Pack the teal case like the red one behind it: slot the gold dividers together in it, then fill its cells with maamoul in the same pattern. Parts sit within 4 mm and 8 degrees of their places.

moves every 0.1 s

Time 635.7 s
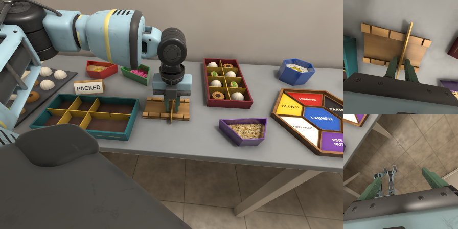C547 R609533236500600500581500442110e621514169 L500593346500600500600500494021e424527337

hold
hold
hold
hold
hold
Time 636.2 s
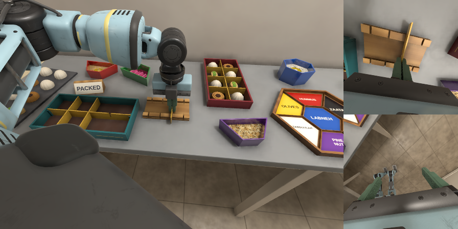C547 R609533236500600500581500442110e621514169 L500593346500600500600500493001e424527337

L500490500
L499478500e499495499
L497465500e495489497
L491461498e490486495
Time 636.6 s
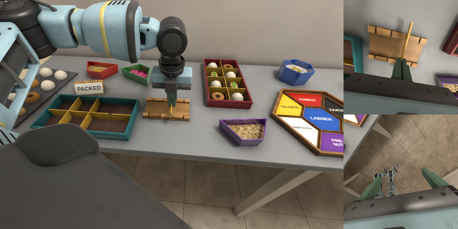C547 R609534236500600500581500442110e621514169 L499587346500600500600500493001e422525337

L476469494e477491492
L462482490e463500489
L453494488e455506485
L451498488499500501500e453509482
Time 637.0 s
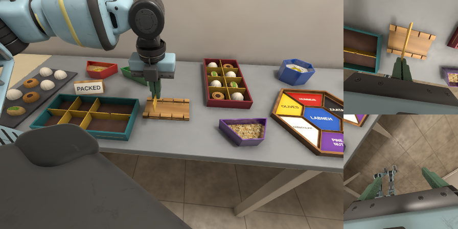C547 R609533236500600500581500442110e621514169 L485575342501600501600499493001e408523332

L451500488e456514480
L452499488
L451500488499501500500
L453501488
